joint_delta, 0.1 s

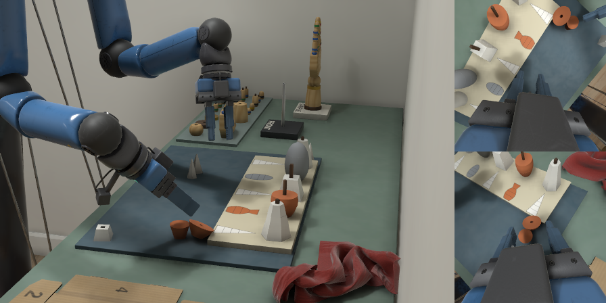R joints 32 -11 105 43 -82 -75, 441 -260 856, 53 47 -70, 67 -74 0, 64. L joints -25 6 107 14 -97 -38, 461 -22 919, 15 -34 -93, -91 -40 0, 29. Torso joints 726. Base. Camera 789 -1463 1382, -20 93 -32, 98 22 1

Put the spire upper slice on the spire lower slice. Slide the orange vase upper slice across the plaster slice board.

R490502488494514500500 B500500500
